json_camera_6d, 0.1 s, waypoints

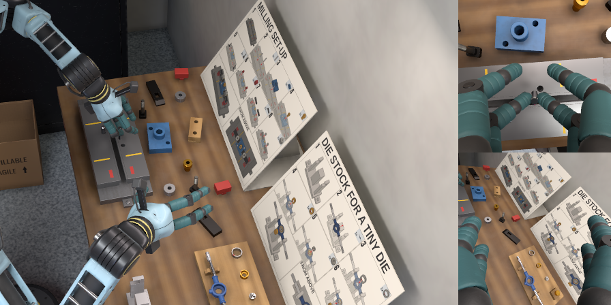R -105 91 1467, 38 -35 86, 91 0 -41, 112, tips 19 -66 131, 19 66 131, -19 66 131, -19 -66 131. L -255 -66 1897, 36 53 77, 20 77 -61, 26, tips 19 21 131, 19 -21 131, -19 -10 128, -19 10 129. Base. Camera 2387, 8 -64 -76
{"right": {"position": [-0.105, 0.091, 1.467], "rotation": [-0.144, -0.938, -0.314, 0.913, -0.003, -0.408], "gripper": 0.112, "thumb": [0.019, -0.066, 0.131], "index": [0.019, 0.066, 0.131], "middle": [-0.019, 0.066, 0.131], "ring": [-0.019, -0.066, 0.131]}, "left": {"position": [-0.255, -0.066, 1.897], "rotation": [0.912, -0.373, -0.170, 0.198, 0.765, -0.613], "gripper": 0.026, "thumb": [0.019, 0.021, 0.131], "index": [0.019, -0.021, 0.131], "middle": [-0.019, -0.010, 0.128], "ring": [-0.019, 0.010, 0.129]}, "base": [0.000, 0.000, 0.000]}

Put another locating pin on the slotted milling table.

{"right": {"position": [-0.104, 0.091, 1.467], "rotation": [-0.144, -0.939, -0.314, 0.912, -0.003, -0.409], "gripper": 0.112, "thumb": [0.019, -0.066, 0.131], "index": [0.019, 0.066, 0.131], "middle": [-0.019, 0.066, 0.131], "ring": [-0.019, -0.066, 0.131]}, "left": {"position": [-0.257, -0.059, 1.903], "rotation": [0.915, -0.373, -0.155, 0.208, 0.764, -0.611], "gripper": 0.026, "thumb": [0.019, 0.021, 0.131], "index": [0.019, -0.021, 0.131], "middle": [-0.019, 0.005, 0.121], "ring": [-0.019, -0.005, 0.121]}, "base": [0.000, 0.000, 0.000]}
